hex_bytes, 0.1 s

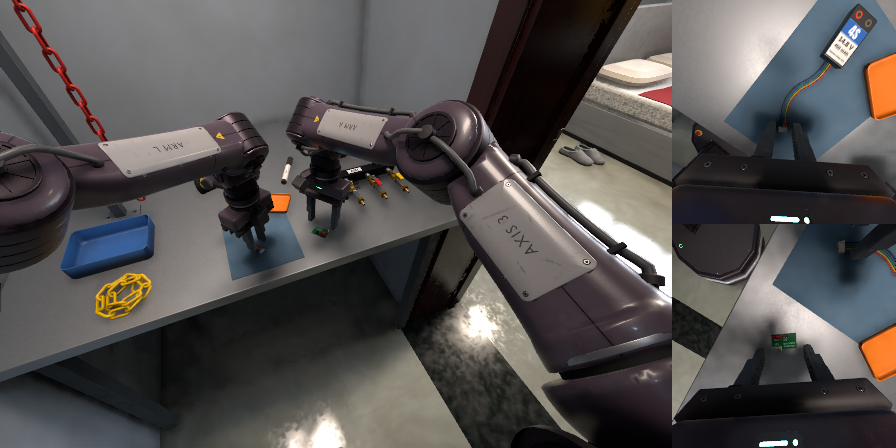R -33 503 513, -7 99 -12, -87 0 49, 55. L -187 505 444, 0 100 0, 51 0 86, 23. Camera 539, 0 71 70, 100 0 0

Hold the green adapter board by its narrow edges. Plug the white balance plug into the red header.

8008008008008008007FC800800800800800800CA5
